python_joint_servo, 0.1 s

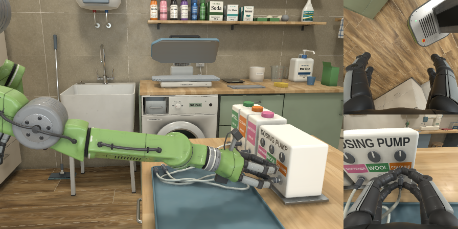R joints 74 -19 72 27 145 9 -58, 238 -817 65, 19 -94 -28, -98 -20 0, 0, tips 19 -3 147, 18 6 148, -18 11 145, -18 -13 146. L joints -40 -7 44 81 106 164 115, 385 -57 35, 0 0 -100, -86 52 0, 126, tips 18 74 147, 18 -74 147, -18 -74 147, -18 74 147. Torso joints 749. Base. Camera -464 -622 400, 96 8 -26, 8 -100 1
right.servo_j([1.293, -0.327, 1.264, 0.463, 2.531, 0.157, -1.017])
right.gripper.move(0.000)
right.move_thumb(0.019, -0.003, 0.147)
right.move_index(0.018, 0.006, 0.148)
right.move_middle(-0.018, 0.011, 0.145)
right.move_ring(-0.018, -0.013, 0.146)
left.servo_j([-0.693, -0.124, 0.772, 1.412, 1.854, 2.855, 2.005])
left.gripper.move(0.126)
left.move_thumb(0.018, 0.074, 0.147)
left.move_index(0.018, -0.074, 0.147)
left.move_middle(-0.018, -0.074, 0.147)
left.move_ring(-0.018, 0.074, 0.147)
torso.move(0.749)
base.move(0.000, 0.000, 0.000)

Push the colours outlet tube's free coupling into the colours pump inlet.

right.servo_j([1.305, -0.330, 1.284, 0.423, 2.562, 0.102, -1.030])
right.move_thumb(0.019, 0.021, 0.131)
right.move_index(0.018, -0.031, 0.122)
right.move_middle(-0.018, -0.022, 0.126)
right.move_ring(-0.018, 0.022, 0.126)
